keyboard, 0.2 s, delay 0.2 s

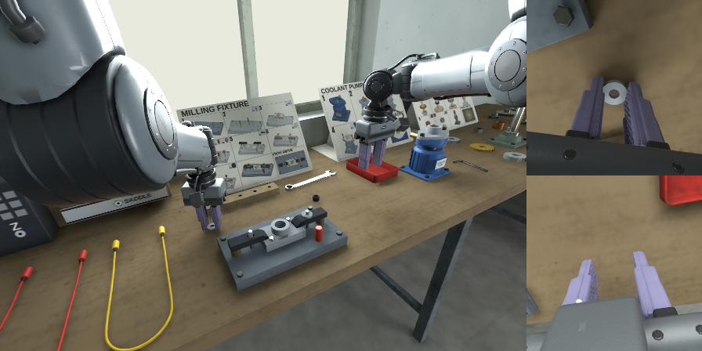R 281 304 632, 0 100 0, 91 0 42, 40. L -164 392 510, 0 100 0, -100 0 9, 24. Base. Camera 414, -3 46 89, 100 7 0

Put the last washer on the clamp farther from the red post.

L> d18 r26 s17 x24
